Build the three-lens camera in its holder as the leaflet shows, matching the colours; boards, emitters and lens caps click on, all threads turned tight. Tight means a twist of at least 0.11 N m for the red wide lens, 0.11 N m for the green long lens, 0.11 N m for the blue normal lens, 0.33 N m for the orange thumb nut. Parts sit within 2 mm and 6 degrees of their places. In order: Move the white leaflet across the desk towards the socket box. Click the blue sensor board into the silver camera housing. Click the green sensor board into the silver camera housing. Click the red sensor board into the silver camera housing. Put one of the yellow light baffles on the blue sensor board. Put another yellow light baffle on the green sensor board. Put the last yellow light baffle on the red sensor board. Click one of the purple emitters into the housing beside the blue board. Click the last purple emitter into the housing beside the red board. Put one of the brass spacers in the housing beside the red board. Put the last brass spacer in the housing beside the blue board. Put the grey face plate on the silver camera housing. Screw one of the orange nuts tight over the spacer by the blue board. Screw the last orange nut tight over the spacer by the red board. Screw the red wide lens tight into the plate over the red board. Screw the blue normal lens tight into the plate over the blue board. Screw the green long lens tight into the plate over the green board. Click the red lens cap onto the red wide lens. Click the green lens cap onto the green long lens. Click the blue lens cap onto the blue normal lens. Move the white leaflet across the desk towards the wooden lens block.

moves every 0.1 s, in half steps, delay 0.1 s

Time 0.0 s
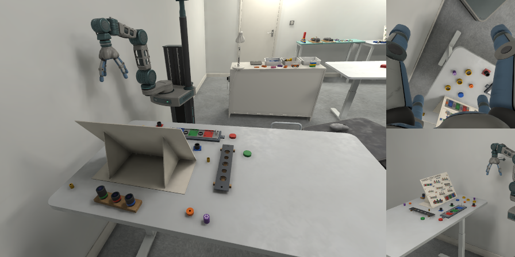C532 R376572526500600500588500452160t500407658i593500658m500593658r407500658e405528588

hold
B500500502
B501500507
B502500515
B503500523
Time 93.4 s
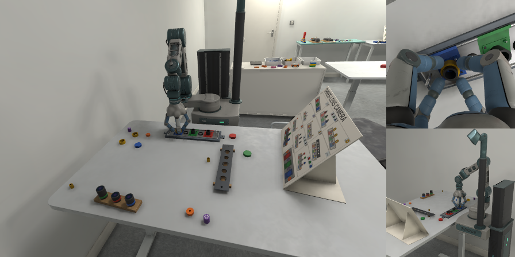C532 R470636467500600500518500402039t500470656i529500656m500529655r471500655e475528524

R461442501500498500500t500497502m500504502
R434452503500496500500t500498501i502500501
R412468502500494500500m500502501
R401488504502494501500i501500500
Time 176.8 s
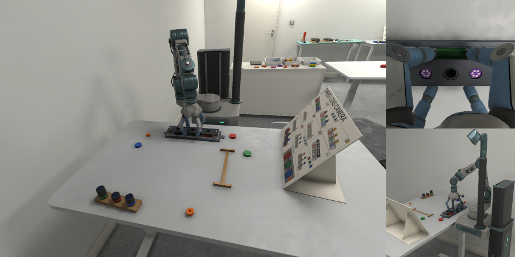C532 R490637462499600500553500415077t500452657i548500657m500548657r452500657e479529519

hold
R500500500
hold
Rt500504499i491501498m500491498r509501498
Rt500501500i497500500m500497500r503500500
R500498500t500499500i501500500m500501500r499500500
Rt500497500i503500500m500503500r497500500
R500494500t500495500i505500500m500505500r495500500
R500482500t500493500i508500500m500508500r492500500
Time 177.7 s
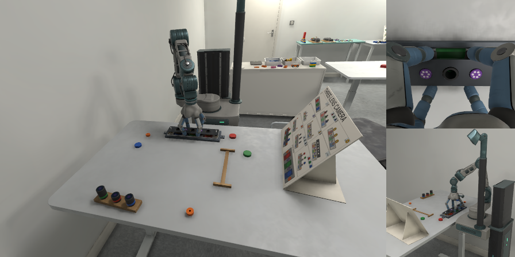C532 R490638462499600500553500415082t500450657i550500657m500550657r450500657e479529519

R500470500i506500500
R500462500m500503500r496500500
R500460500i501500500r499500500
R500470500
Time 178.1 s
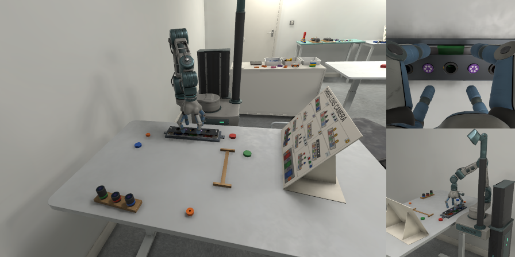C532 R490632462499600500553500415095t500443657i557500657m500557657r443500657e478529523

R501482498
R500492500
R500496500
hold
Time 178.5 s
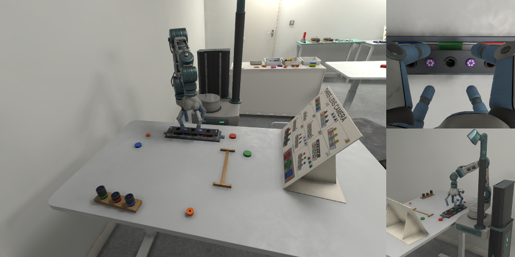C532 R490627462499600500553500415095t500443657i557500657m500557657r443500657e477528525

hold
R484494502500492500500t500506500i494500500m500494500r506500500
R464484502500484500500t500512500i488500500m500488500r512500500
R438478504500474500500t500512500i488500500m500488500r512500500
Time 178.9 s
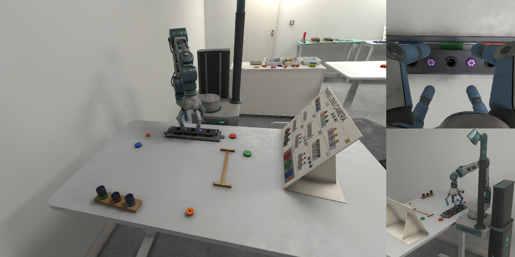C532 R489627462499600500555500417093t500444657i556500657m500556657r444500657e477528525

R420480504500464500500t500512500i488500500m500488500r512500500
R406492506500456500500t500511500i488500500m500488500r512500500
R397504507500452500500t500511500i488500500m500488500r512500500
R394514505501452503500t500511500i488500500m500488500r512500500
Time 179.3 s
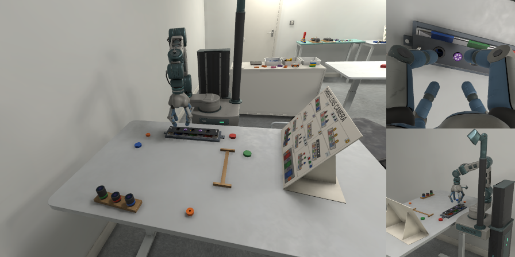C532 R473623463500600500574499433062t500460657i541500657m500541657r459500657e476528529

R394520505501452503500t500502500i496500499m500496499r504500499
R396522506499452502500t500505498i492500497m500491497r509500497
R396522506499452502500t500501500i499500500m500498500r502500500
R402522507499454502500t500504500i495500499m500495499r506500499
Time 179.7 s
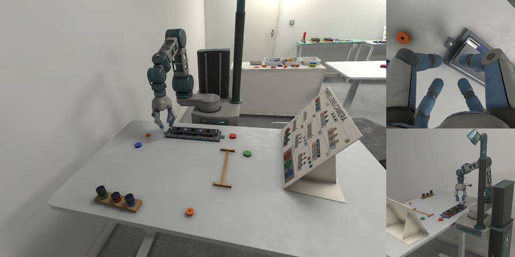C532 R448627465501600500595499468041t500469656i530500656m500529656r471500656e471529523

R411520506499458502500t500505499i492500498m500492498r508500498
R427516504499466502500t500499501i501500501m500500501r499500501
R443514502498474504500t500501500i498500500m500497500r503500500
R461510501500482504500t500499501i502500501m500502501r498500501
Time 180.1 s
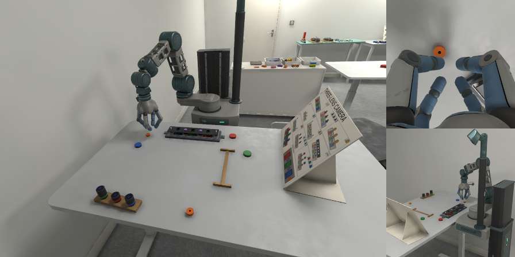C532 R431631466501600500600499493032t500473656i525500655m500524655r476500655e466531519

R476504501501490503500i502500501m500504501r497500501e488510497
R489502500t500499501
Ri502500501m500503501
hold
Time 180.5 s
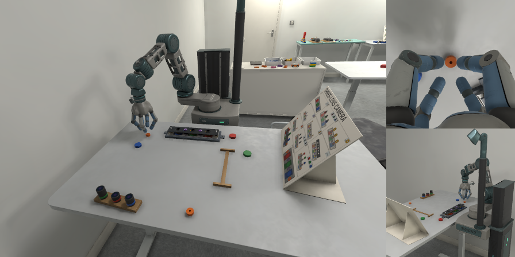C532 R425632466500600500600500503037t500471657i528500657m500528657r472500657e463533518

hold
hold
R500514500
R500532500
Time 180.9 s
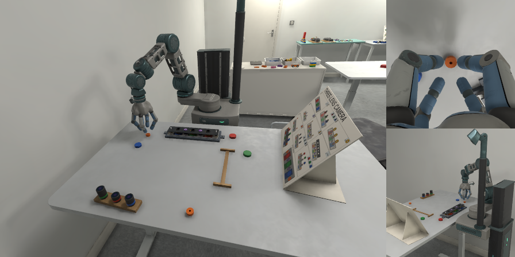C532 R425632466500600500600500502039t500471658i528500657m500529657r472500657e463533518

R502542501
R502540501
R500530500
R500520500
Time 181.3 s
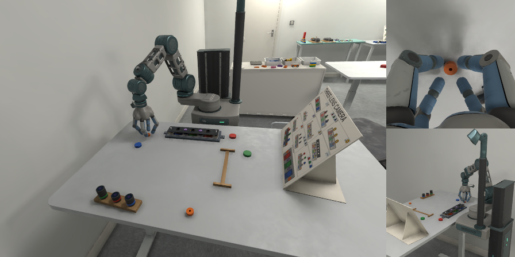C532 R426640466500600500600500502039t500471658i528500657m500529657r472500657e461535515

R500510500
hold
hold
Rt500511500i489500500m500489500r511500500
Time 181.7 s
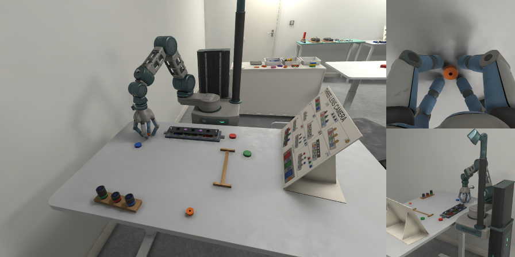C532 R425643466500600500600500502039t500471658i529500657m500529657r472500657e460535514

Rt500505498i495500498m500494498r505500498
Rt500510496i485500494m500485494r515500494
Rt500515493i478500489m500478489r522500489
hold
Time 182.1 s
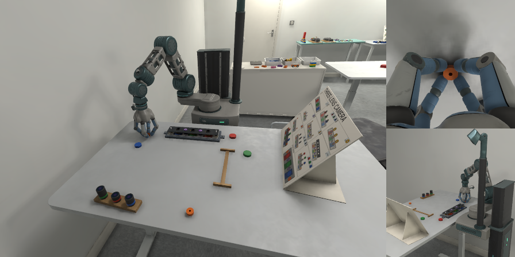C532 R425643466500600500600500502021t500480655i520500655m500520655r480500655e460535514

hold
R500490500500498500500
R500472500
R514456502500490500500
